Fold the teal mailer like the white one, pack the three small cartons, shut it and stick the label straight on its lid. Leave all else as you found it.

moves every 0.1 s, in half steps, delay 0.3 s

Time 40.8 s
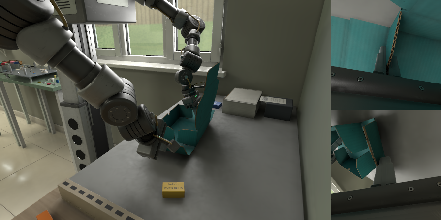C524 R496599391529573562468568434000e441495336 L541609465535592484458500409002e539508526

R506532509449500525500
R504518505454500521500e562482517
R505500503473500509500
R505486503491500499500
R505470508505500492500
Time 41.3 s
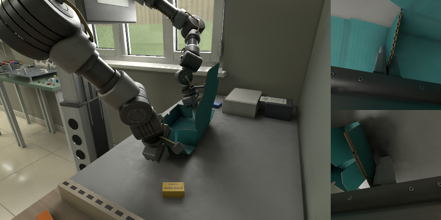C524 R497609394521587545463550422000e448500342 L541609465535592484458500409002e539508526

R507456511511500486510
R511450516508500484508
R516450524502498482526
R517460529501498484500
R517470529501500484538
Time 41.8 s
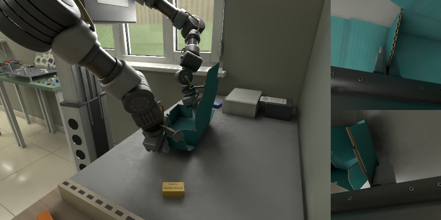C524 R499603396525587543465549421003e450497340 L541609465535592483458500409002e539508526

R519480533501500484500
R520484540500498486527
R523488547498498492500
R525490551497500498497
R526490549493502503500
